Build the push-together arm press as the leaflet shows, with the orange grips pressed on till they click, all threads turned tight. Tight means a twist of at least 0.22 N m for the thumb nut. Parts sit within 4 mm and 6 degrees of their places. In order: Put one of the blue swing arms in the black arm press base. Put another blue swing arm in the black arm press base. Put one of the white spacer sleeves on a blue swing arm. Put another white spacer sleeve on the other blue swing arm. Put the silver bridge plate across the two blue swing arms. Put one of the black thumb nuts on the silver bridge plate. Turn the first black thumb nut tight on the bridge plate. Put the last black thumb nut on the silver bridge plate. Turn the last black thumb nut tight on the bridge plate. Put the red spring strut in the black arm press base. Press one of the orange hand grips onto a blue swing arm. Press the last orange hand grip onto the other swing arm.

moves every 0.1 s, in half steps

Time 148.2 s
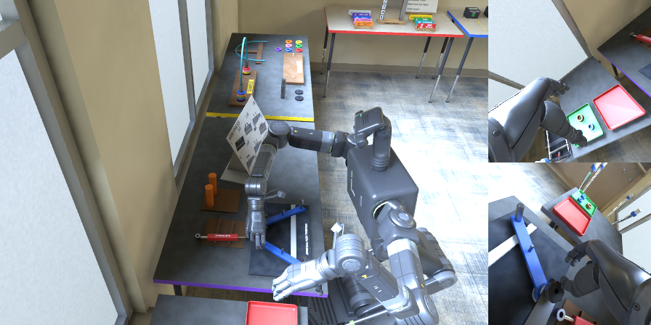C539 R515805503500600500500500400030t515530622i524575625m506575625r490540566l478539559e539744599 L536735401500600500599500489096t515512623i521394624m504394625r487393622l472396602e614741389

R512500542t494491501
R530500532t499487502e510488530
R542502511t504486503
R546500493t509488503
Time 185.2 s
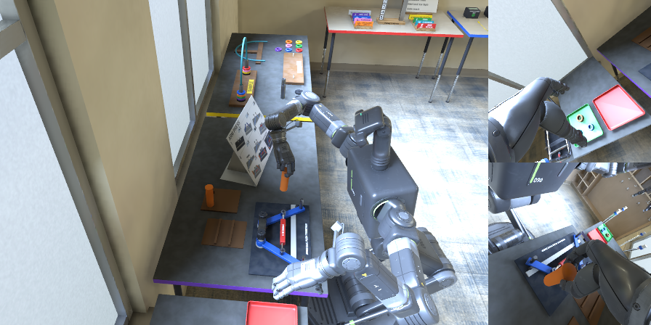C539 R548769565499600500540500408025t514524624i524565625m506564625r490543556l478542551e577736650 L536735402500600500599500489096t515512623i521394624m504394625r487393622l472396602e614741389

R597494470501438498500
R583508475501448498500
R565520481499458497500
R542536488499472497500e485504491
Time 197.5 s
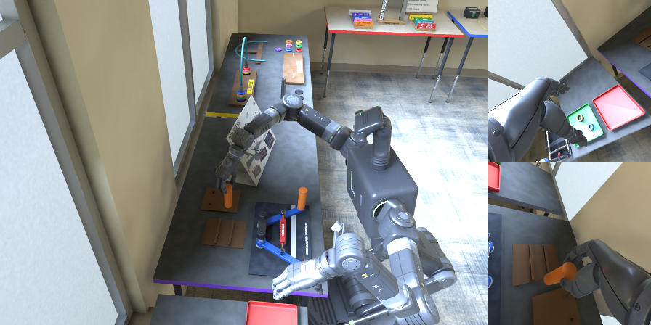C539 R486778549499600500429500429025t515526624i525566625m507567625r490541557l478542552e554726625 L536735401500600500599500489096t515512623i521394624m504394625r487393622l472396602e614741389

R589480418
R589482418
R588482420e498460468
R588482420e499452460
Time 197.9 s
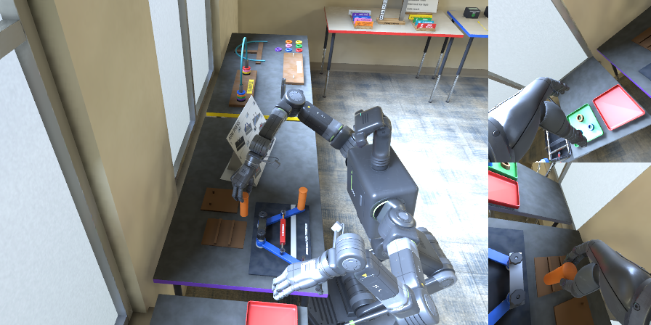C539 R503775532499600500429500429025t515526624i525566625m507567625r490542556l478542551e554718621 L536735401500600500599500489096t515512623i521394624m504394625r487393622l472396602e614741389

R588480420
R589480418
R589480418
R588480420
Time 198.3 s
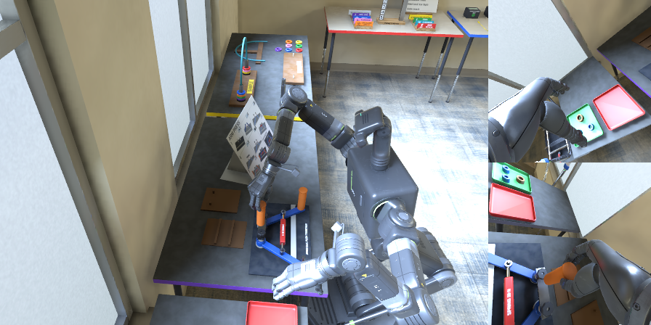C539 R519772517499600500429499429025t515526624i525566625m507567625r490542556l478542551e554709612 L536735401500600500599500489096t515512623i521394624m504394625r487393622l472396602e614741389

R588480420e499454427
R589480418t505533487m498483493r500501499e503454422
R591482419e507456415
R590482421e508462414
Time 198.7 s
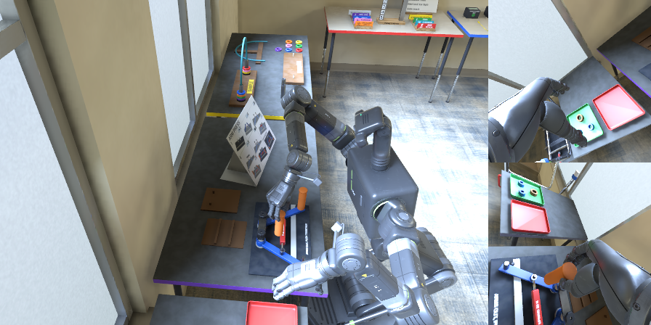C539 R536769501499600500429500429025t516526624i525566625m505566625r490543556l478542551e554701597 L537735401500600500599500489096t515512623i521394624m504394625r487393622l472396602e614741389

R587486422e513464409
R588492420e514470403
R582508426e514480403
R571526436e511490408
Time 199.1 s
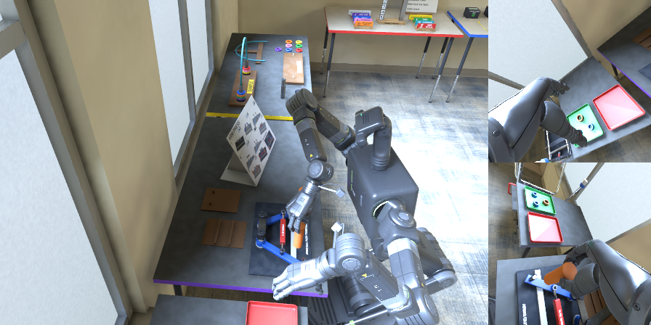C539 R553769485500600500429500429024t517526624i524566625m505565625r490543556l478542551e557695580 L537735401500600500599500489096t515512623i521394624m504394625r487393622l472396602e614741390

R550540456e505502426
R528548477e498510450
R511538493
R504520500
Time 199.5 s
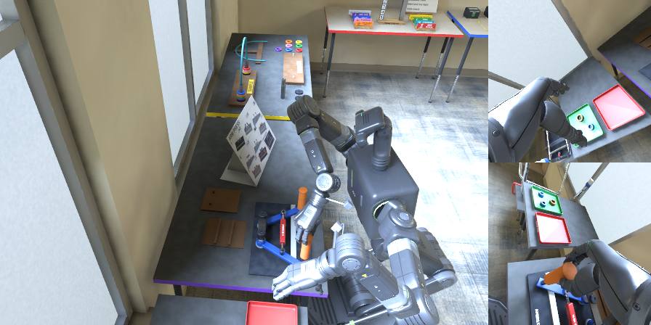C539 R558777480500600500429500429024t517526624i524566625m505565625r490543556l478542551e557696569 L536735401500600500599500489096t515512623i521394624m504394625r487393622l472396602e614741390

hold
R502498504
hold
Rt502533487
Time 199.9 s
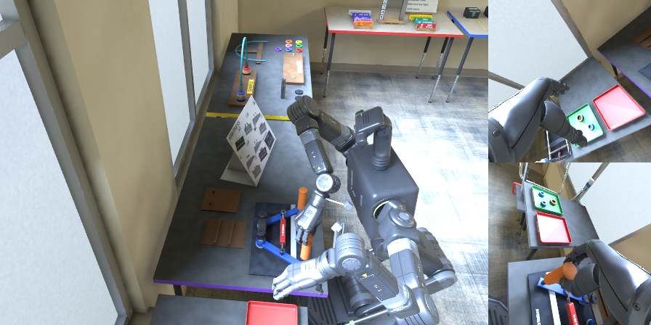C539 R558777481500600500429500429024t517526624i524566625m505565625r490543556l478542551e557696569 L537735401500600500599500489096t515512623i521394624m504394625r487393622l472396602e614741390

R499502506
R497506512
R498512511498500499500
R500514507
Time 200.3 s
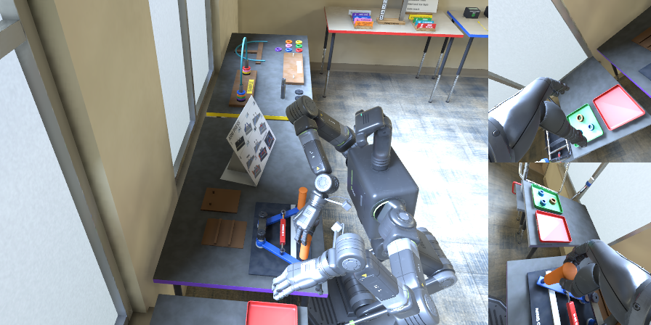C539 R557779482500600499429499429024t516526624i524566625m505566625r490543556l478542551e556697570 L536735401500600500599500489096t515512623i521394624m504394625r487393622l472396602e614741390

R501518503
R503518502
R503512502
hold
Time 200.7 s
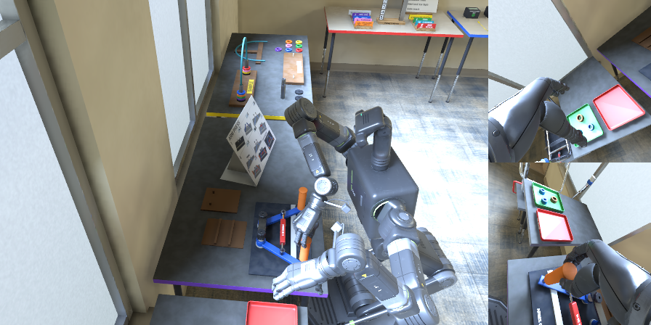C539 R557782482500600499429499429024t516526624i524566625m505566625r490543556l478542551e555698569 L536735401500600500599500489096t515512623i521394624m504394625r487393622l472396602e614741390

hold
R501498503
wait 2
R502512501e488518493
R502528501e473540491
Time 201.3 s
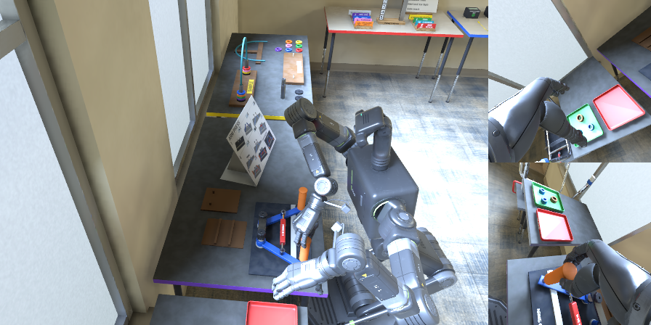C539 R557783482500600499429499429024t516526624i524566625m505566625r490543556l478542551e554699569 L537735401500600500599500489096t515512623i521394624m504394625r487393622l472396602e614741390

R502542501e462560489
R500542500e463562492
R502538501t501533487m500485494e470554491
R502528501e478542494
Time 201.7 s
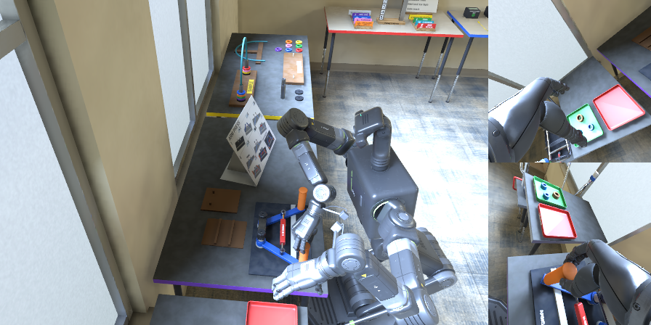C539 R557791482500600499429500429025t516526624i524566625m505566625r490543556l478542551e547710568 L536735401500600500599500489096t515512623i521394624m504394625r487393622l472396602e614741390

R501522503e484538492
R501520503e486532496
R501524503e484538495
R501530503t504534486i497483494m500484493e484538495
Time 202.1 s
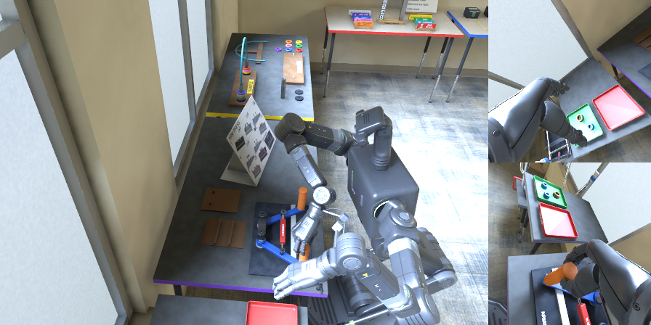C539 R557793481500600498429498429024t514526624i524565625m506566625r490543556l478542551e545716568 L537735402500600500599500489096t515512623i521394624m504394625r487393622l472396602e614741390

R500530504e489532491
R500530504503500499500e492520493
Re495514492
hold
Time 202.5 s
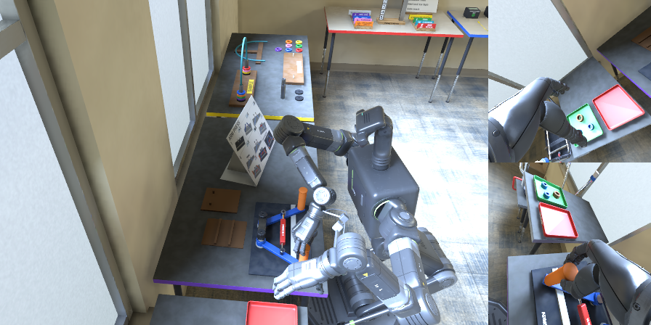C539 R557794481499600498429498429024t514525624i524564624m506565624r490543556l478542551e544718568 L537735402500600500599500489096t515512623i521394624m504394625r487393622l472396602e614741389

hold
R500514504
R500502504
R500496504
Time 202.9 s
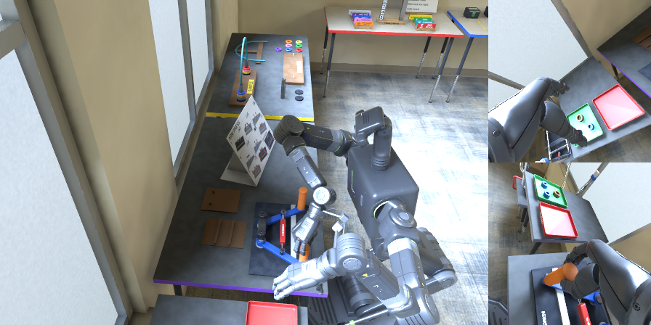C539 R557793481500600499429499429025t514525624i524565625m506565624r490543556l478542551e544718568 L537735401500600500599500489096t515512623i521394624m504394625r487393622l472396602e614741390

R500490504
hold
hold
R502494504
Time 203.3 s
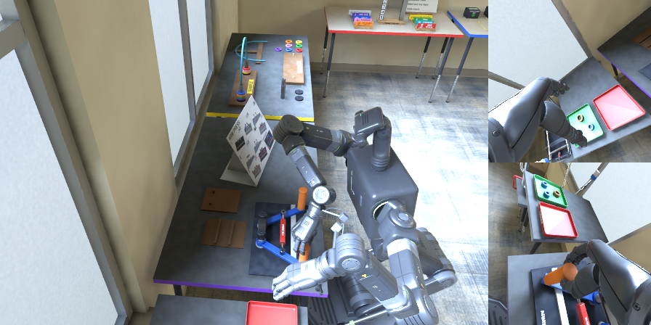C539 R557793482500600499429500429025t514525624i524565625m506565625r490543556l478542551e544717568 L536735401500600500599500489096t515512623i521394624m504394625r487393622l472396602e614741390

hold
hold
R502500501t502518495i499492498m500492497
R502504501t501500500i500499500m500499500
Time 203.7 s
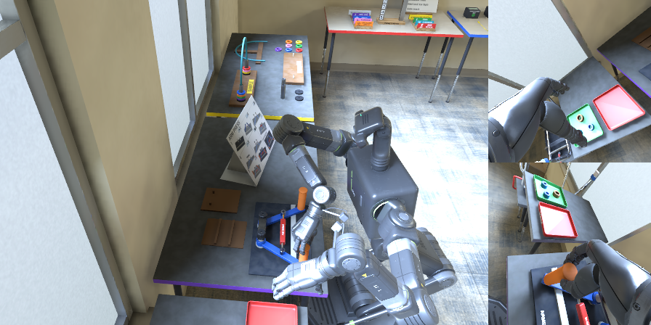C539 R557793482500600499429499429025t514525624i524565625m506566625r490543556l478542551e544717569 L536735401500600500599500489096t515512623i521394624m504394625r487393622l472396602e614741390

Rt500499500i500501500m500501500
R501502503t500499500i500502500m500502500
Rt500499500i500502500m500502500
Rt500498500i500503500m500503500
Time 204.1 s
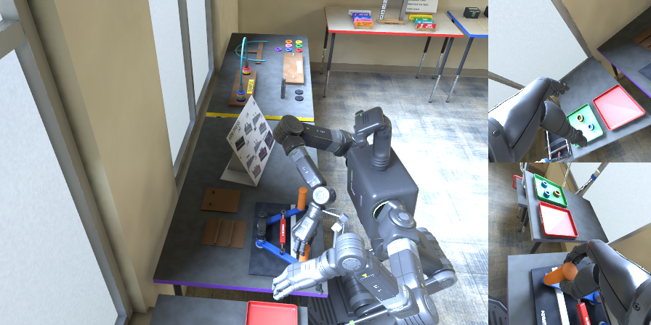C539 R557793482500600499429499429031t515522624i524568625m506568625r490543556l478542551e544718568 L537735401500600500599500489096t515512623i521394624m504394625r487393622l472396602e614741390

Rt500493500i499508500m500508500r500499504l500499502
R502494501t500492500i499510500m500509500l501498505
R502476501t500494500m500507500r500498507l500499504
R502456501t500498500
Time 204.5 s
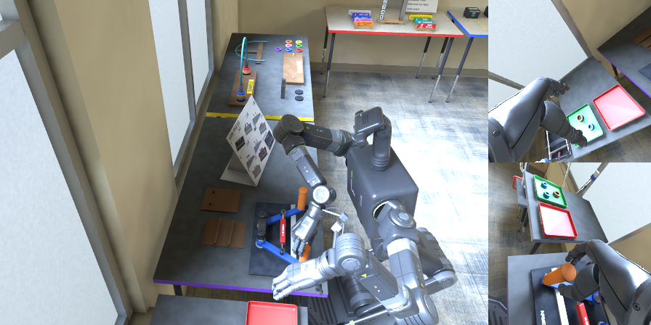C539 R557791482500600499429499429048t514515624i524578625m506577625r490541562l478540556e544717569 L536735401500600500599500489096t515512623i521394624m504394625r487393622l472396602e614741390

R502440504r500500503l500500502
R503432502m500501500r500500502e515464514
R502420501r500500502l500500502e520458514
R502412501502500501500l500500502e522456513
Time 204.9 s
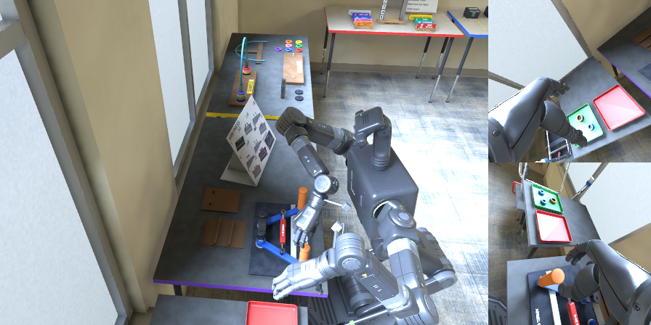C539 R557778482500600499429499429048t514515624i523578625m506578625r490541565l478540558e547710572 L536735401500600500599500489096t515512623i521394624m504394625r487393622l472396602e614741390

R502420501r500500502e522460511
R501440503
R501466503
Rl501499501
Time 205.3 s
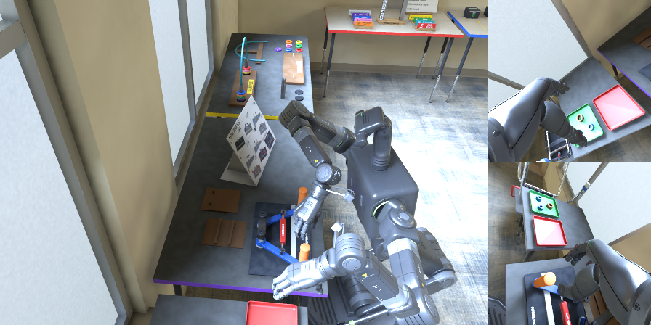C539 R557767482499600500429500429048t514515624i523578625m506578625r490541566l478540559e550704574 L537735401500600500599500489096t515512623i521394624m504394625r487393622l472396602e614741390

hold
hold
hold
hold
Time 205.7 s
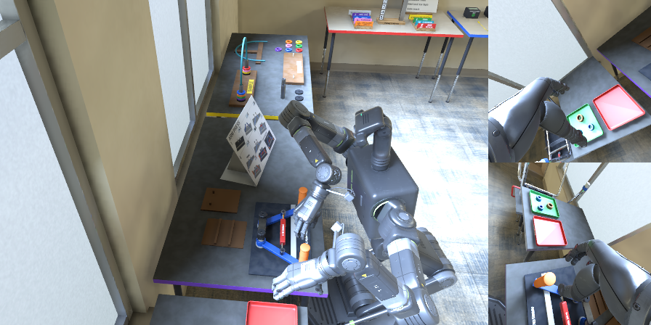C539 R557767482500600500429500429048t514515624i523578625m506578625r490541566l479539560e550704574 L536735401500600500599500489096t515512623i521394624m504394625r487393622l472396602e614741390

hold
hold
hold
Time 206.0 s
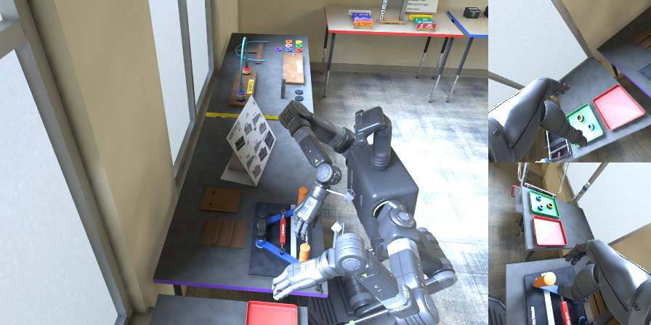C539 R557768482500600500429500429048t514515624i523578625m506578625r490541566l479539560e550704574 L536735401500600500599500489096t515512623i521394624m504394625r487393622l472396602e614741390

hold
R503498502
done
